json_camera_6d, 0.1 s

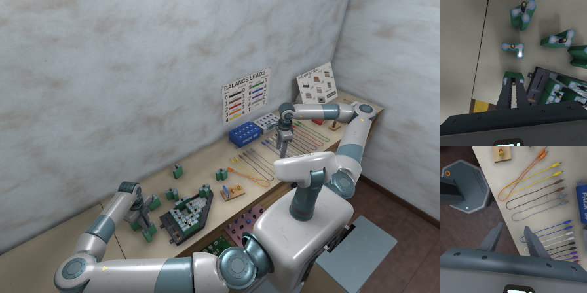R 330 27 1308, 5 74 67, -12 -66 74, 60. L -342 367 1110, 5 75 67, 47 -61 64, 11. Base. Camera 1093, -5 -75 -66
{"right": {"position": [0.330, 0.027, 1.308], "rotation": [-0.991, 0.116, -0.059, -0.121, -0.657, 0.744], "gripper": 0.060}, "left": {"position": [-0.342, 0.367, 1.110], "rotation": [-0.882, -0.280, 0.379, 0.469, -0.605, 0.644], "gripper": 0.011}, "base": [0.000, 0.000, 0.000]}

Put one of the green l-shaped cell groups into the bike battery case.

{"right": {"position": [0.330, 0.027, 1.308], "rotation": [-0.991, 0.116, -0.059, -0.121, -0.658, 0.743], "gripper": 0.060}, "left": {"position": [-0.338, 0.322, 1.074], "rotation": [-0.880, -0.283, 0.381, 0.473, -0.603, 0.642], "gripper": 0.000}, "base": [0.000, 0.000, 0.000]}
